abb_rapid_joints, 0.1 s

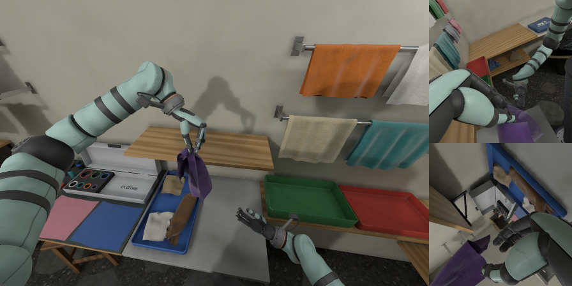R joints 5 23 -28 91 143 -54 85, 389 -46 262, 17 70 70, 27 65 -71, 28, tips 13 19 104, 18 60 105, 3 60 105. L joints 73 54 -42 93 157 -107 19, 401 116 507, -39 -6 -92, -15 99 0, 0, tips 14 -32 106, 18 -43 106, 3 -38 106. Torso joints 401. Base. Head 9 36. Camera 85 13 769, 80 12 -59, 15 -99 0
T_ROB_R: MoveAbsJ [5.0,23.4,-27.7,91.3,143.0,-54.5,84.6], vmax, fine, tool0;
T_ROB_R: g_MoveTo 28.3;
T_ROB_R: Set_thumb [12.6,18.8,104.4];
T_ROB_R: Set_index [17.7,59.5,105.0];
T_ROB_R: Set_middle [3.4,59.9,105.0];
T_ROB_L: MoveAbsJ [72.5,54.3,-41.5,93.1,156.7,-106.7,19.0], vmax, fine, tool0;
T_ROB_L: g_MoveTo 0.0;
T_ROB_L: Set_thumb [14.1,-31.5,106.0];
T_ROB_L: Set_index [18.1,-43.1,105.8];
T_ROB_L: Set_middle [3.0,-38.0,105.7];
Set_torso [400.9];
Set_base [0.0,0.0,0.0];
Set_head [8.5,35.6];

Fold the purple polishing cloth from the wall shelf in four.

T_ROB_R: MoveAbsJ [4.1,21.3,-26.5,92.2,139.0,-51.7,79.6], vmax, fine, tool0;
T_ROB_R: g_MoveTo 28.1;
T_ROB_R: Set_thumb [12.7,18.8,104.4];
T_ROB_R: Set_index [17.6,59.6,105.0];
T_ROB_R: Set_middle [3.4,60.0,105.0];
T_ROB_L: MoveAbsJ [70.7,56.4,-40.4,96.2,152.3,-101.0,22.3], vmax, fine, tool0;
T_ROB_L: Set_thumb [17.0,-66.6,88.0];
T_ROB_L: Set_index [15.3,-21.8,94.8];
T_ROB_L: Set_middle [4.8,-27.2,98.5];
Set_base [0.1,0.0,0.0];
Set_head [8.5,35.7];
